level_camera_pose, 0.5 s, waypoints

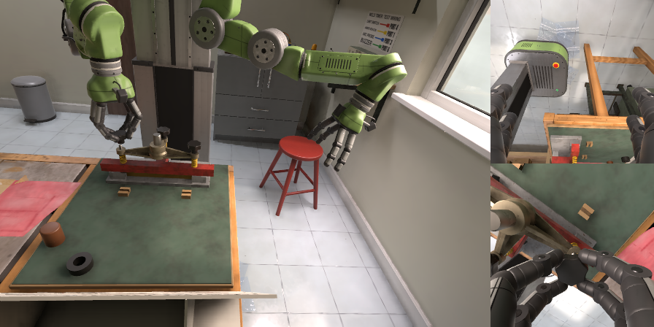R -283 331 582, 1 100 0, -75 1 -66, 15, tips 19 -16 145, 18 15 145, -18 12 145, -18 -13 145. L 274 356 649, -38 93 -4, 11 0 -99, 126, tips 18 74 147, 18 -74 147, -18 -74 147, -18 74 147. Base. Camera 487, 6 55 83, 99 -12 0
R429583396501600500425501434015t500500500i500500500m500500500r500500500 L568589412462593496511500401126t500500500i500500500m500500500r500500500 B500500500

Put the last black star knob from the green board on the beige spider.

R429584395500600501424501435000t500504498i500490496m500498499r500505498
